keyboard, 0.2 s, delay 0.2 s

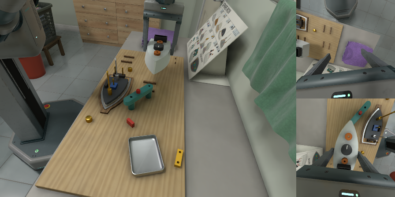R 60 288 596, -1 100 0, -99 -1 16, 95. L 17 185 908, 0 100 0, -28 0 96, 128. Base. Camera 448, 4 68 73, 100 -6 0

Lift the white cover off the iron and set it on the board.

R> d10 f34 w5 x10
